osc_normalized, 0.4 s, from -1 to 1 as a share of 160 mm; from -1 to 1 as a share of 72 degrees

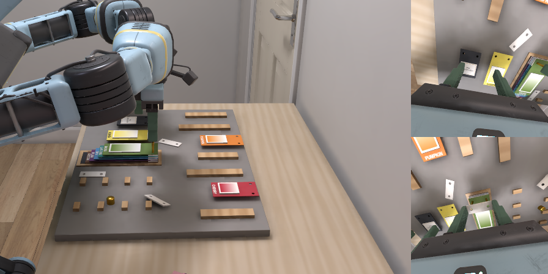R 495 58 892, -1 -1 -100, -4 -100 1, 55. L 464 227 888, 1 0 -100, -4 -100 0, 65. Base. Camera 473 -1041 1410, 12 89 -44, 99 -12 3

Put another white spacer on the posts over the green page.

[0.000, 0.001, -0.106, -0.004, -0.005, 0.001, 0.18, 0.000, 0.000, 0.000, 0.000, 0.000, 0.000, -0.18, 0.000, 0.000, 0.000]
